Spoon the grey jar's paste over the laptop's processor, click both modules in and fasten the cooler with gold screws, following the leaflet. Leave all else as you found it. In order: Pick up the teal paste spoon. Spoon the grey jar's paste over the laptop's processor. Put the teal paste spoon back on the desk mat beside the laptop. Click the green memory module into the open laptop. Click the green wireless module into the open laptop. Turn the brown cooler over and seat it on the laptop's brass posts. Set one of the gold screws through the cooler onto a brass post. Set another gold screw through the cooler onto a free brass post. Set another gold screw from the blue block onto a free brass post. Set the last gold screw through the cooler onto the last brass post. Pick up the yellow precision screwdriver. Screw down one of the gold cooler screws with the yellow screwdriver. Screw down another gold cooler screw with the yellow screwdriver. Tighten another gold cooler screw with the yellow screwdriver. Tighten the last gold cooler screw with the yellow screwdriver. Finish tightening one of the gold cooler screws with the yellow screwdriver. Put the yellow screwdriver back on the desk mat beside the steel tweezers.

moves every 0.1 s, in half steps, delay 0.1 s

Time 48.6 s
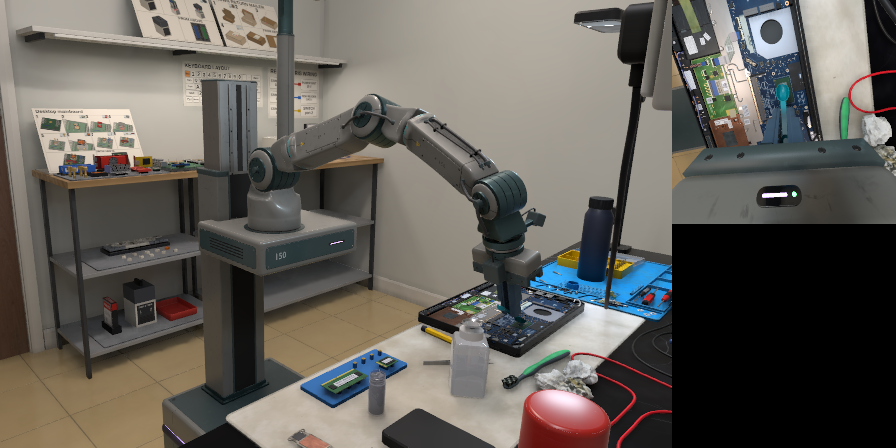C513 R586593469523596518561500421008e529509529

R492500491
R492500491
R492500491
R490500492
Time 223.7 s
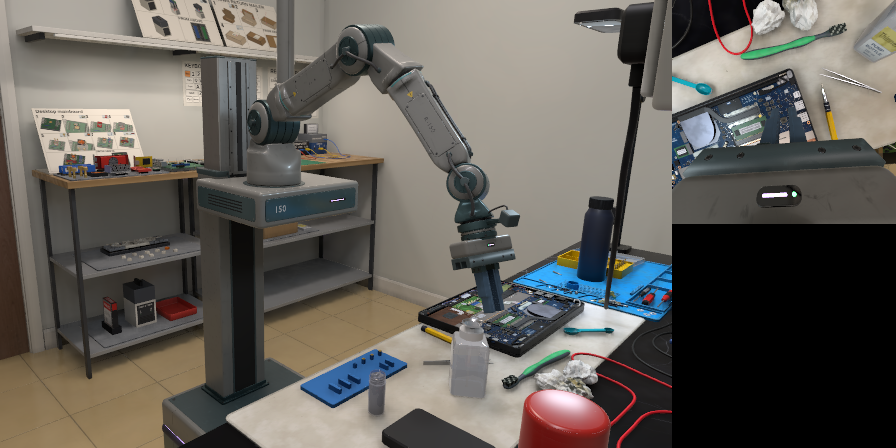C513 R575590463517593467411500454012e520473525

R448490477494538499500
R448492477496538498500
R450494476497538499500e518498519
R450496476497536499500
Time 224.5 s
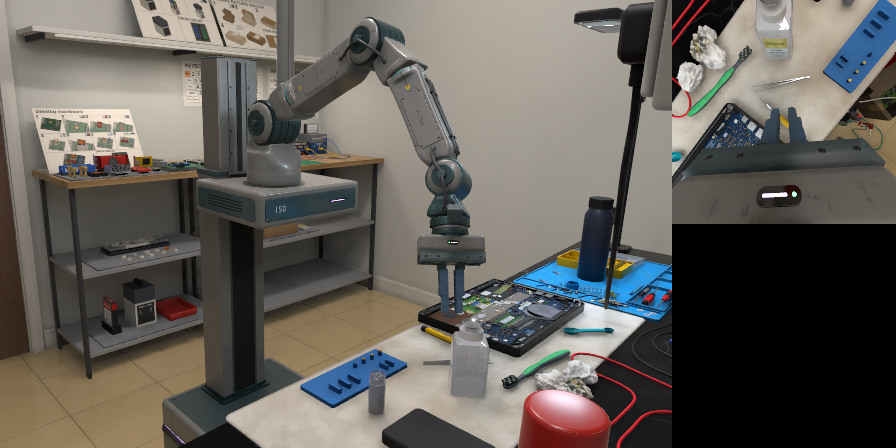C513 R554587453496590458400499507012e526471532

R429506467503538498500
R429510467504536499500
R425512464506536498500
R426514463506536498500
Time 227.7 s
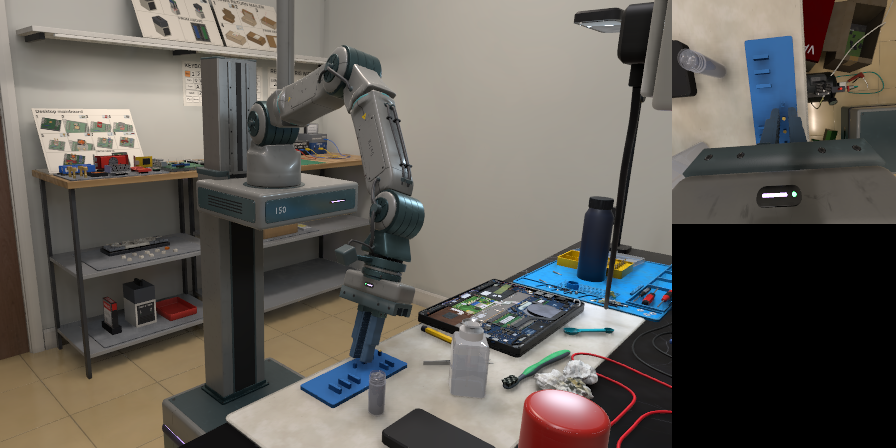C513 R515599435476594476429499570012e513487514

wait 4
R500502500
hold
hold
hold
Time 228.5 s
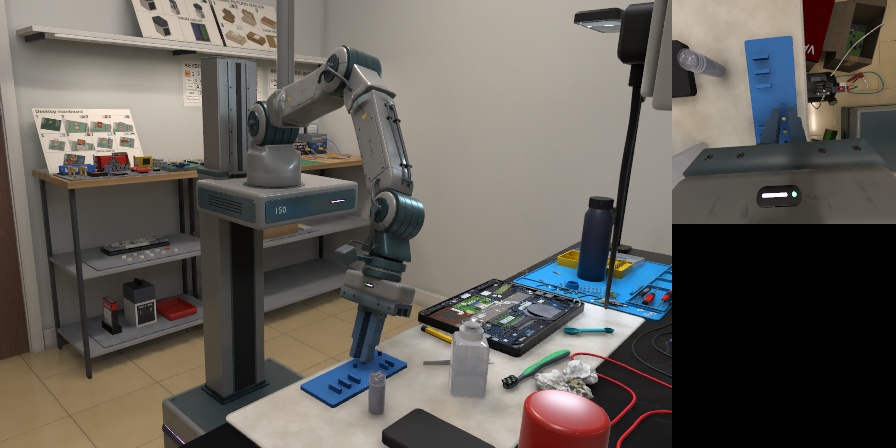C513 R515599435476594476429499570012e513487514

hold
R500498500
R500496500
hold
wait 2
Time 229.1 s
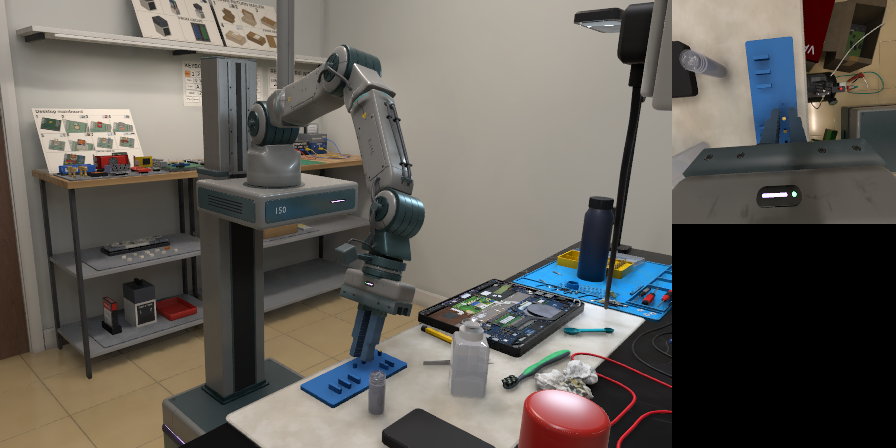C513 R515599435476594476429499570012e513486514

hold
hold
R500502500
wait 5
R500498500
hold
hold
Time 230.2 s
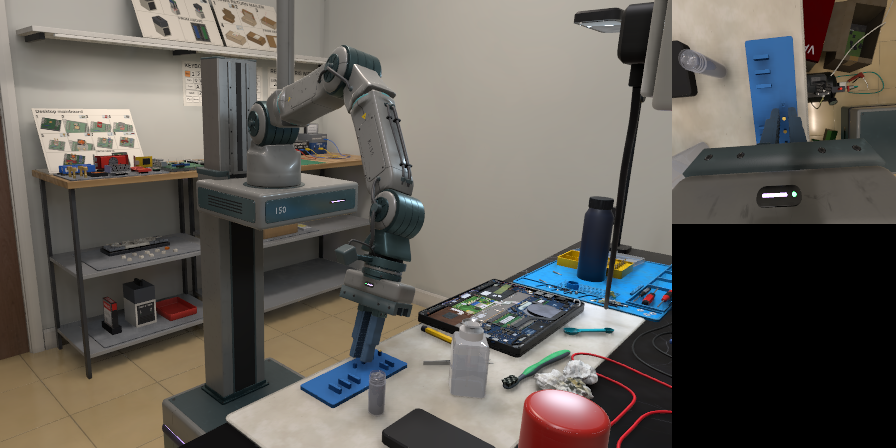C513 R515599435476594476429499570012e513486514

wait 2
R498502501
hold
R500502500
hold
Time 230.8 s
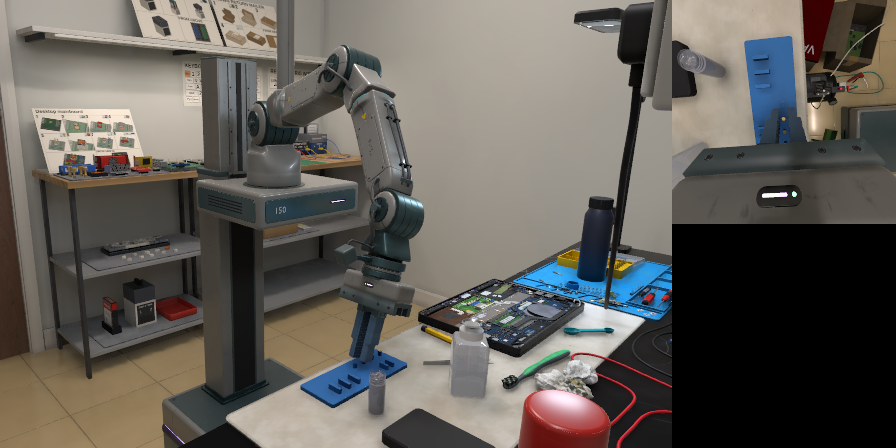C513 R515599435476594476429499570012e513486514

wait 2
R500498500
hold
R500498500
R500498500
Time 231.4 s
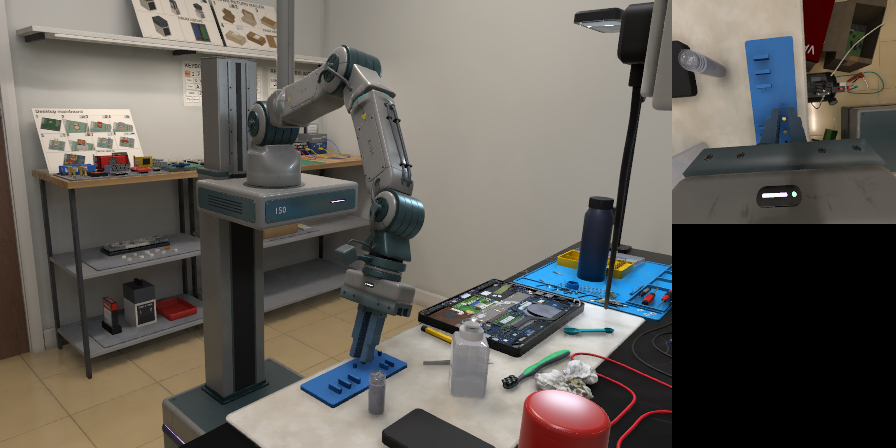C513 R515599435476594476429499570012e513486514

hold
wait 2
R500502500
hold
R500502500
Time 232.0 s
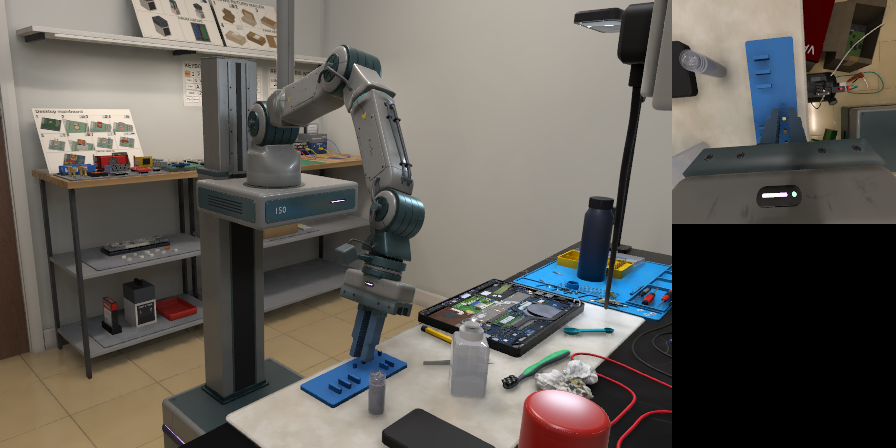C513 R515599435476594476429499570012e513486514

hold
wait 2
R500500500500500500497
hold
hold
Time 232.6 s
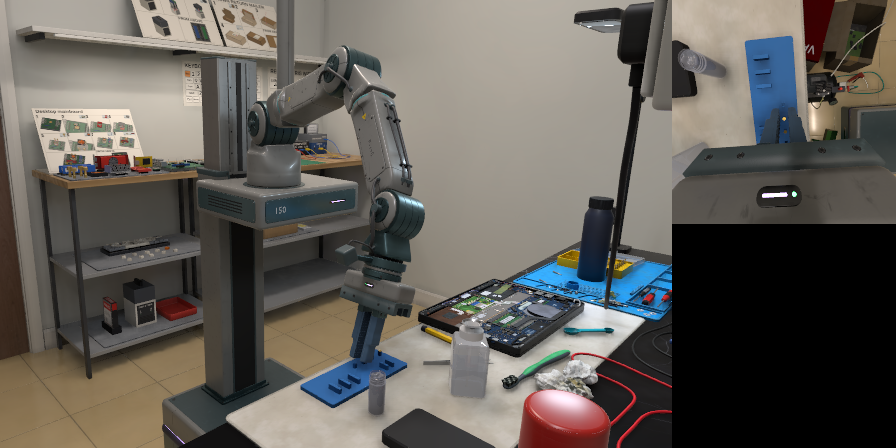C513 R515599435476594476429499570007e513487514

R500500500500500500497
hold
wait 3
R500500500500500500509
hold
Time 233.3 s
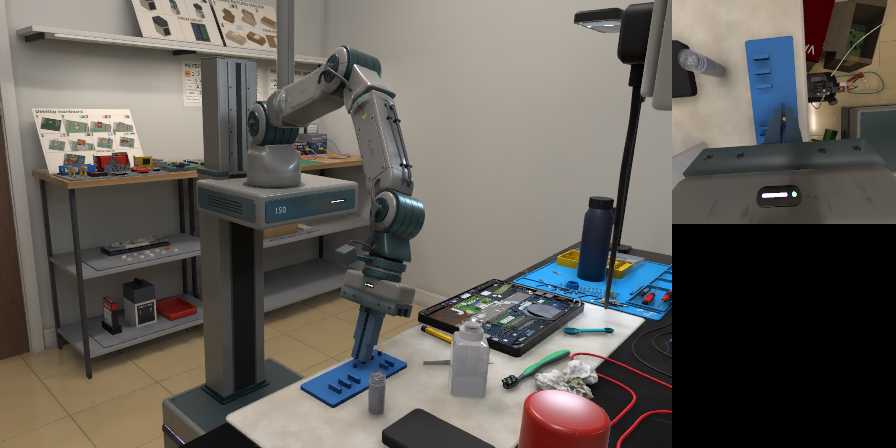C513 R515599435476594476429499570004e513487514

hold
hold
hold
R500500500500500500509
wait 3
R500498500
R500494500
R500492500
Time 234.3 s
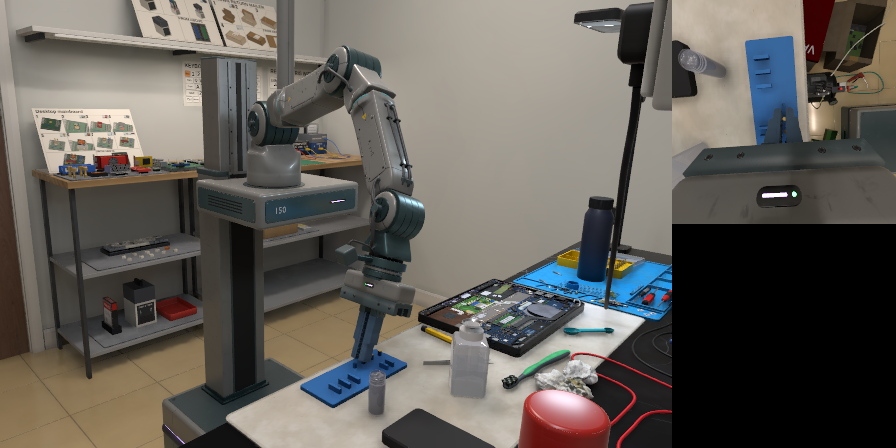C513 R515599435476594476429499570005e513487514

hold
hold
hold
R509482503498494501500
R523466509498486501500
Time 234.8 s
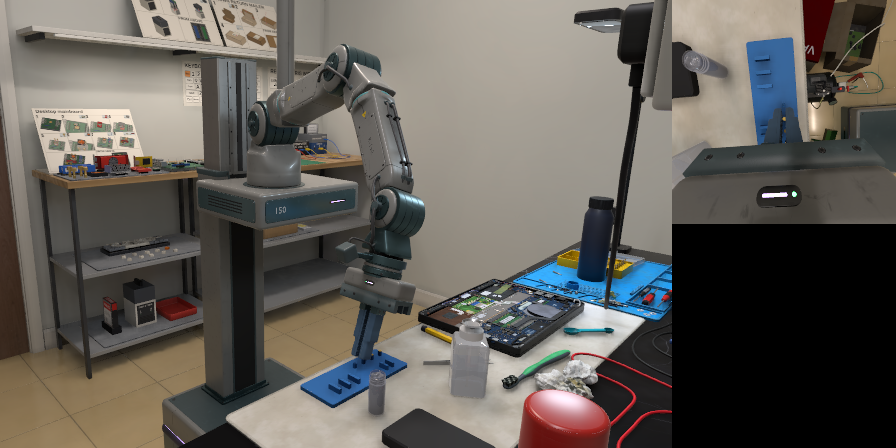C513 R515598435476594476429499570005e513486514

R542468515498476501500
R555482520497468502500
R561488521496464501500
R563488525496462501500
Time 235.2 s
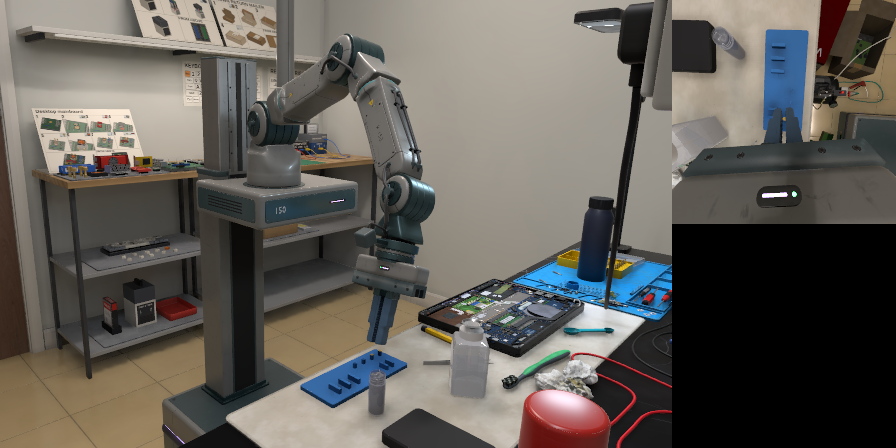C513 R523593437479594471419500558005e516480518

R562488523496462501500
R565490523497462502500
R565490523497464502500
R565490523498464501500
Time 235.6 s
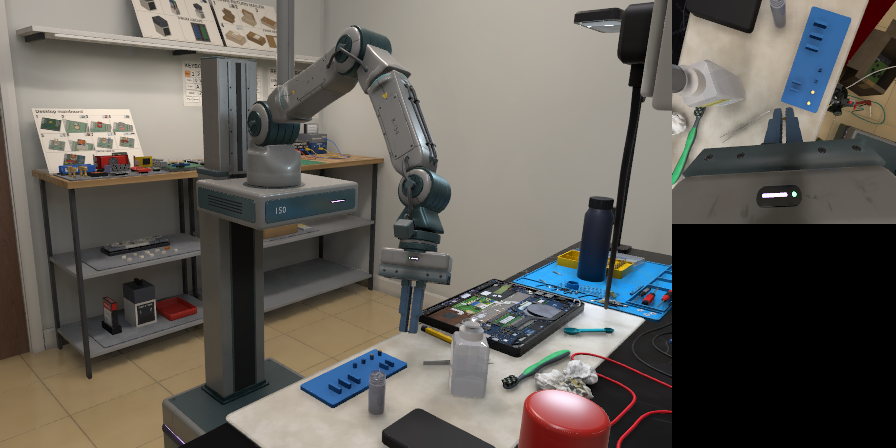C513 R536590442488592464406500533005e519476523

R562494523497462499500
R562496523497462499500
R563496525498462501500
R566498525498462501500
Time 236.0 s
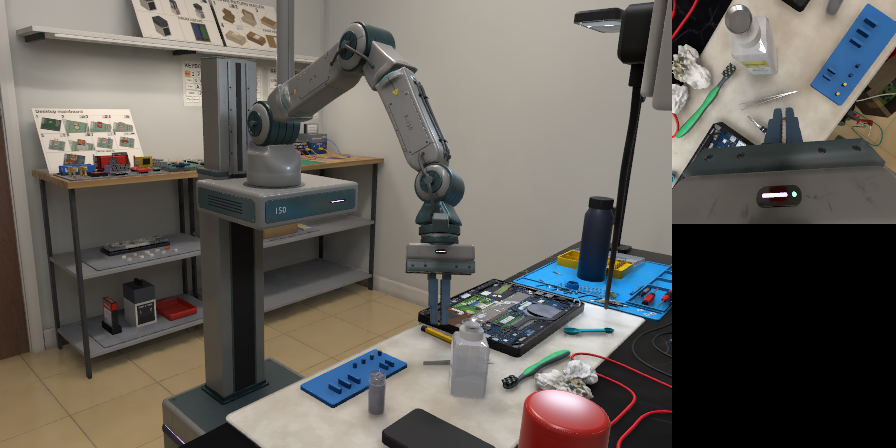C513 R550589447497592460400500506005e521473526

R564502526501462502500
R564504526503464501500
R564504526503464501500
R561504526503462501500e498510489
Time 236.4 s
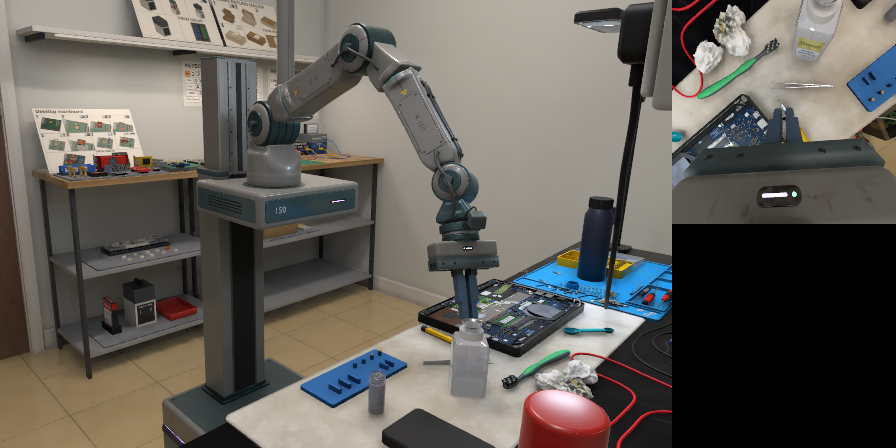C513 R564589453507592462402499479005e521474526

R561508526503462501500
R563510527503462501500
R563510527504464502500
R563508527503464501500
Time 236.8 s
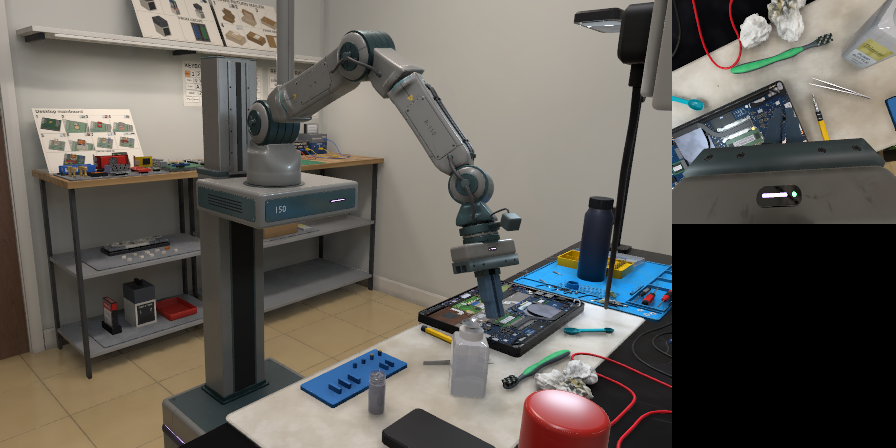C513 R577591458516593467412499453005e521477523

R556508525503464501500
R549512522503468501500
R532520515503480501500
R517530508
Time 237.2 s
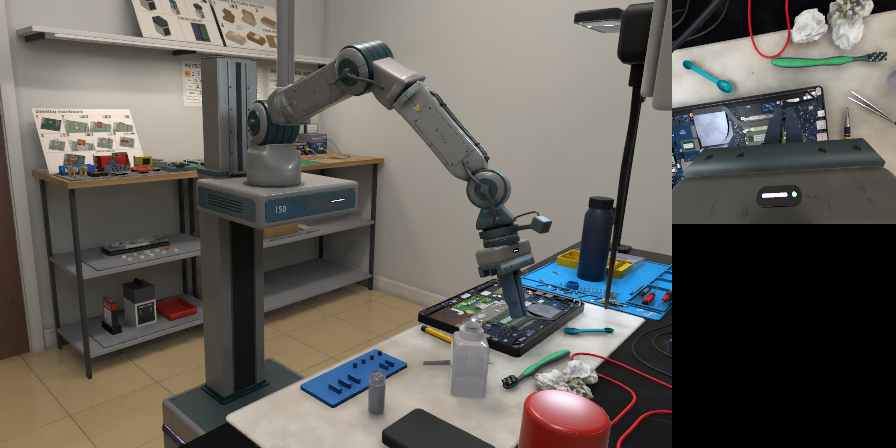C513 R589593464523594474427499432005e520483520

R507520503
R501508502499498498500
hold
R500500500500500500500
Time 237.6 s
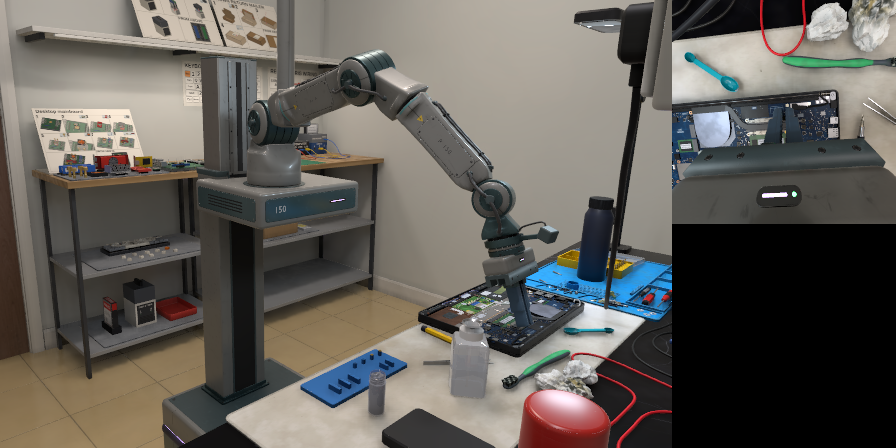C513 R591597465524594476430500429005e521487519

hold
hold
hold
R499502498
hold
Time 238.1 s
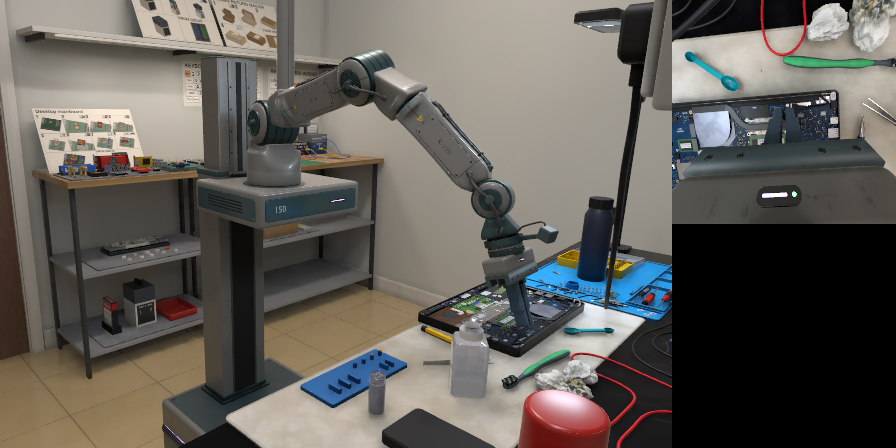C513 R591597465524594476430500429005e521487519

hold
hold
R500502500
hold
R500502500
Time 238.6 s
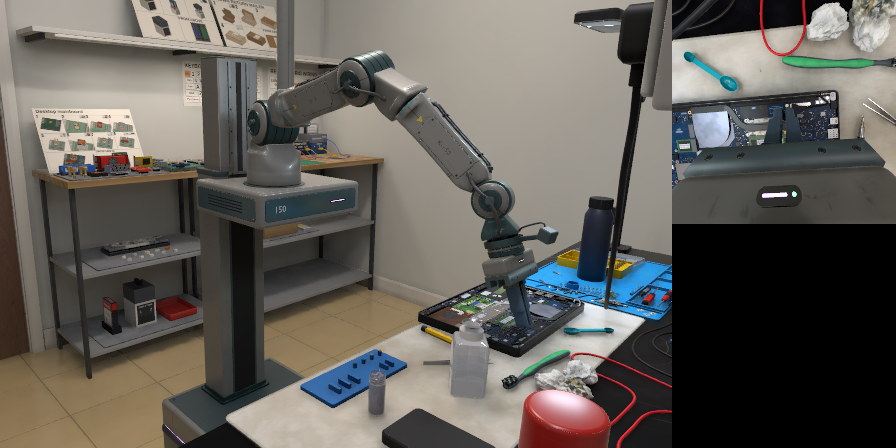C513 R591597464524594476430500429005e521488519

hold
hold
R498502501
R498504501
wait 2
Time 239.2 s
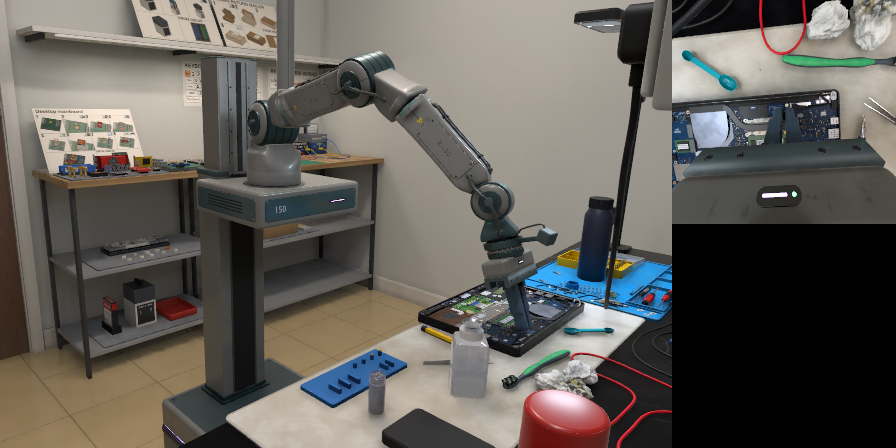C513 R591598465524594476430500429005e521488519

hold
R500498500
R499496498
hold
hold
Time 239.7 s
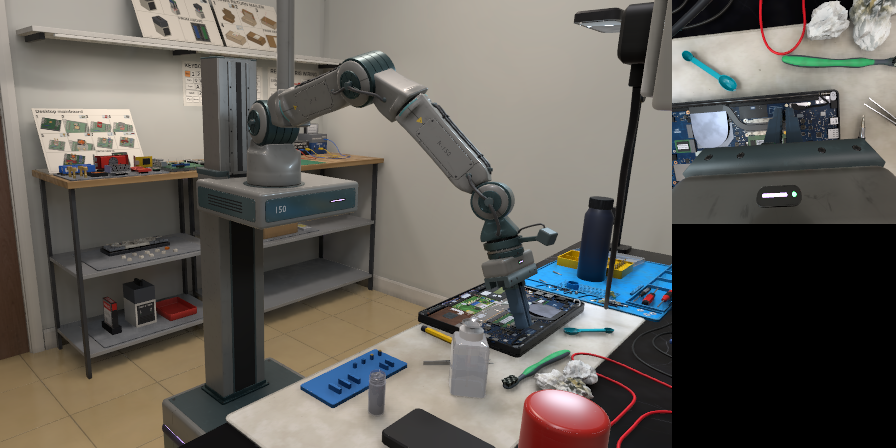C513 R591598464524594476430500429005e521488519

hold
R501502502
hold
R502502499
hold
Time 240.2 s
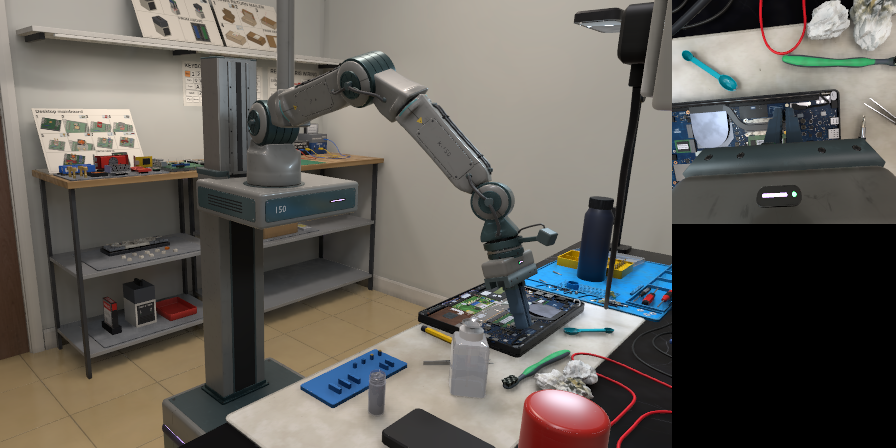C513 R591598465524594476430500429005e521488519

hold
R498500501
hold
hold
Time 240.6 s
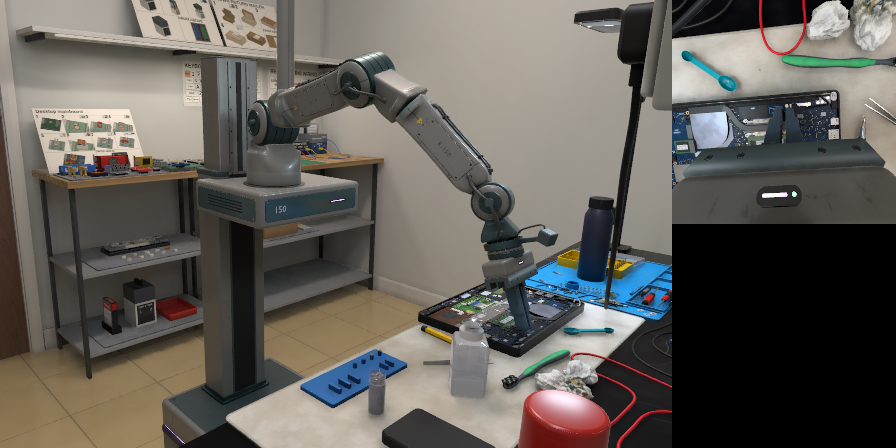C513 R591598464524594476430500429005e521488519

R500498500
hold
R500498500
R500498500
hold
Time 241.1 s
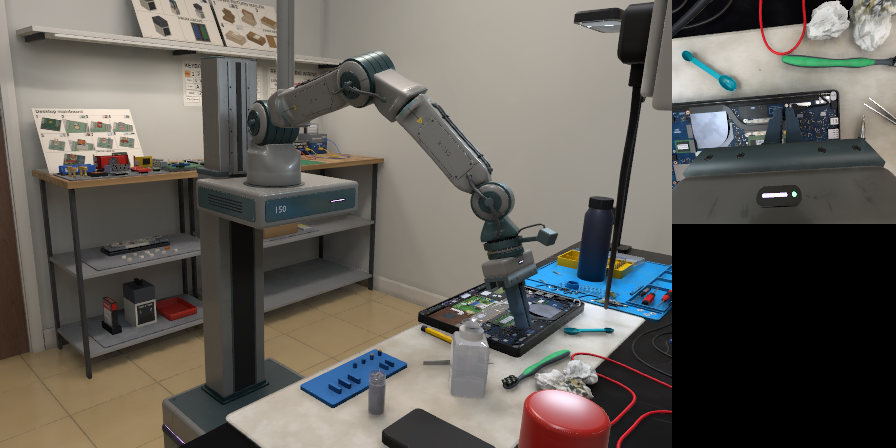C513 R591598464524594476430500429005e521488519

hold
hold
R500502500
R500504500
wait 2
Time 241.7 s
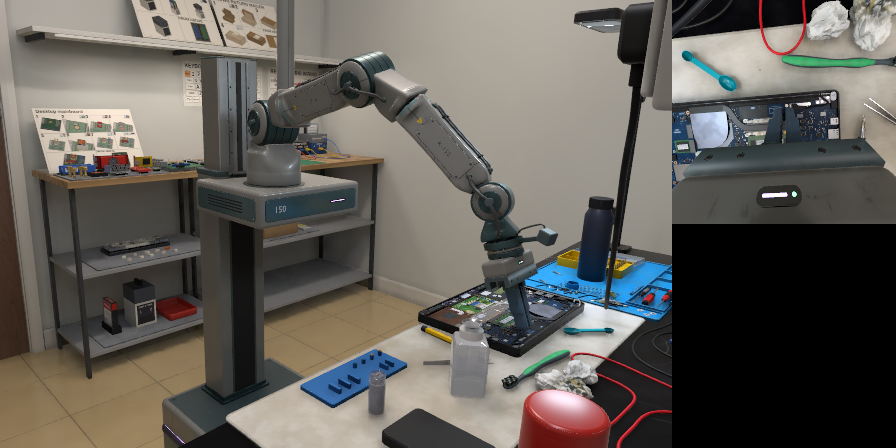C513 R591598464524594476430500429005e521488519

hold
hold
R500502500
R500504500e501504502
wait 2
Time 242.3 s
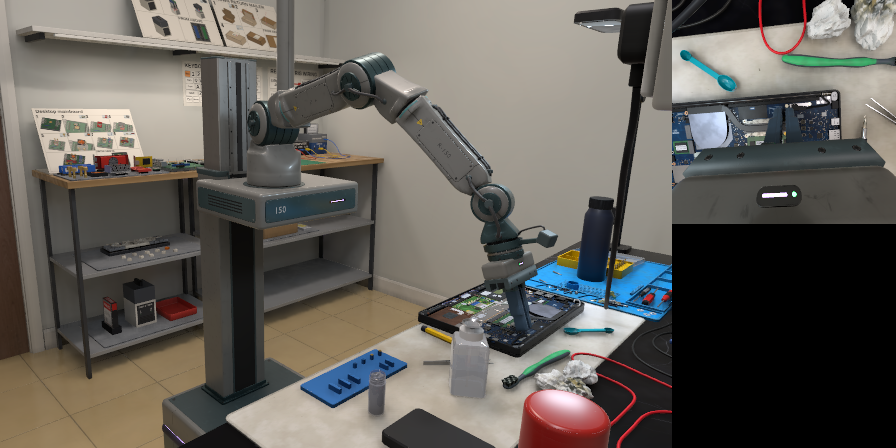C513 R591599464524594476430500429005e521489519

hold
R500500500500500500510
R500500500500500500504
hold
hold
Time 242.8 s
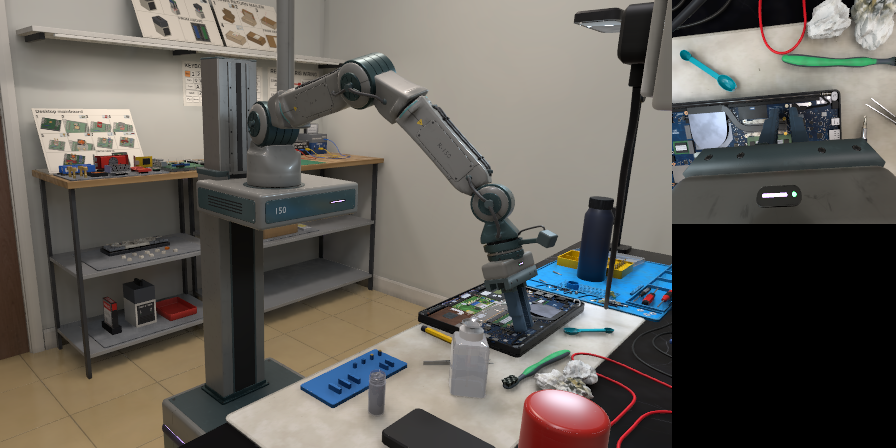C513 R591599464524594476430500429014e521489519

hold
hold
R500486500500500500507
R500474500
R500478500
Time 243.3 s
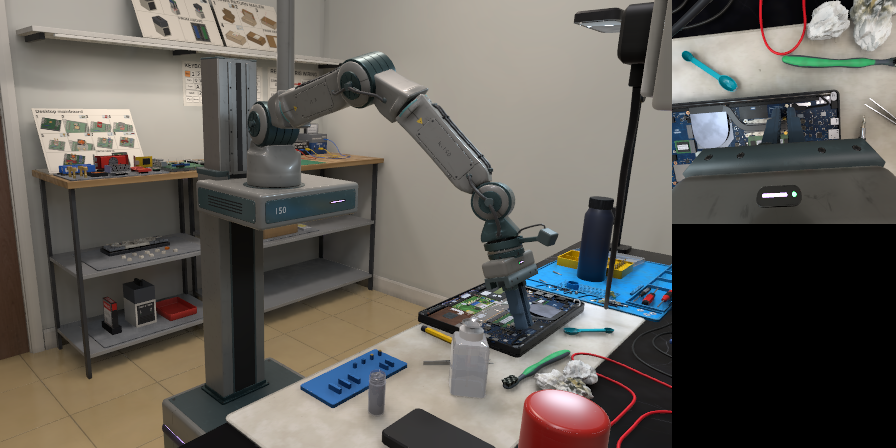C513 R591597464524594476430500429015e521488519

hold
hold
hold
hold
R488486496500508500500
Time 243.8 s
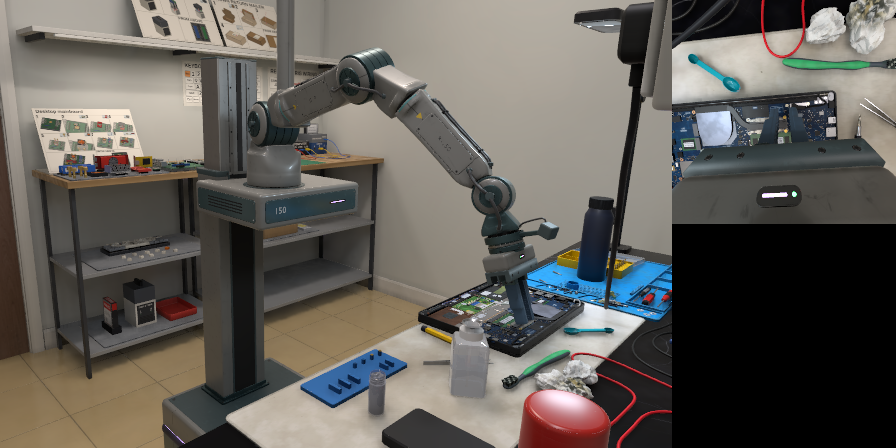C513 R591595464524594476430500429015e521486519

R475474493499516498500
R460474488497526499500
R451486485497532499497
R447492483496536498500
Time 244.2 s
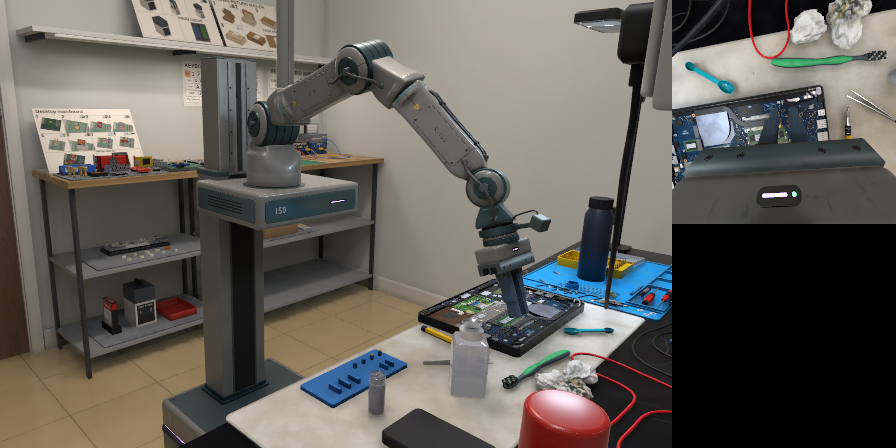C513 R587592463522594472422499437015e520481521

R444490482496538498500
R443490484497538499500
R443490484497538499500
R443492484496538501500
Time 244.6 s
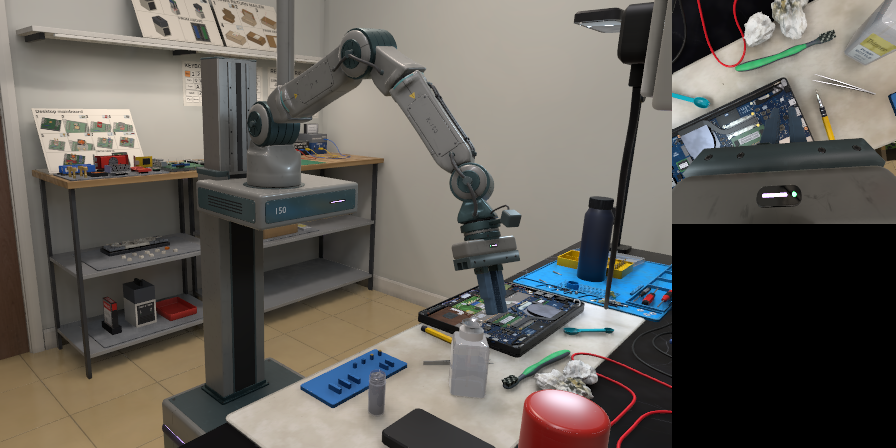C513 R575589459514593465408499460012e522475526

R446490481494538499500
R446494481497538499500
R444496482497538499500
R445496484497538499500
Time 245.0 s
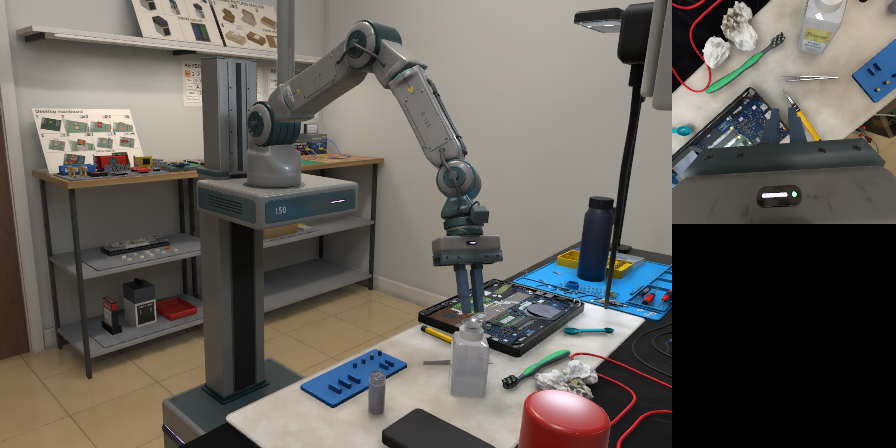C513 R563588456504591459401499487012e524472530

R447496483496536498500
R442498479497536499500
R436502478500538500500
R433506476504538499500e493512486
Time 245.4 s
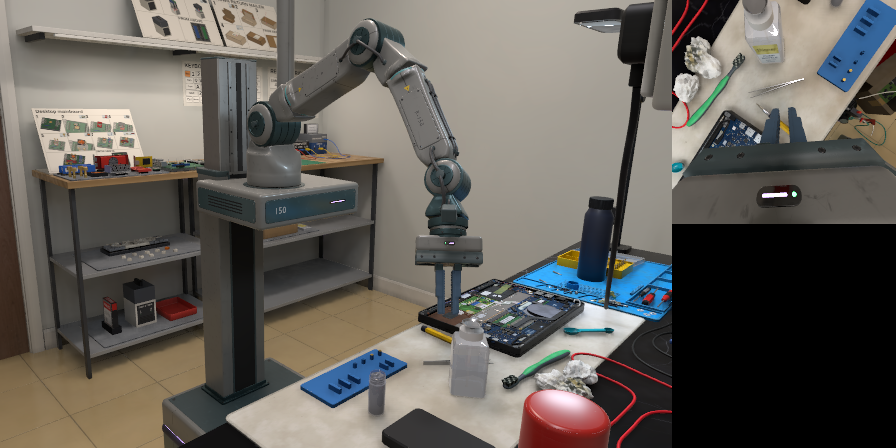C513 R551587452494590457401500514012e526471532

R430510473506536498500
R431512470505536497500
R432514472505538497500
R435514472506538498500
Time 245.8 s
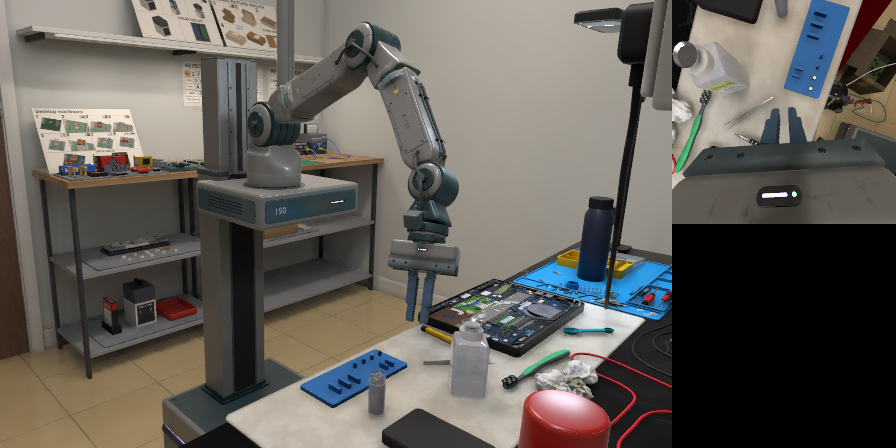C513 R537589446484592463409501541012e523474528

R435516472506536498500
R439516471505534497500
R447518476505530497500
R465526485503520498500
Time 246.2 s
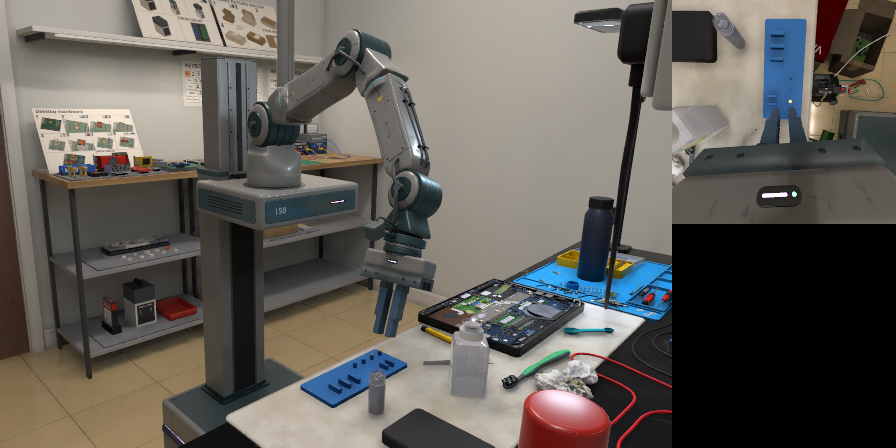C513 R523592441477593472423500564012e518479521

R484530494502510499500
R494520499
hold
R500500500
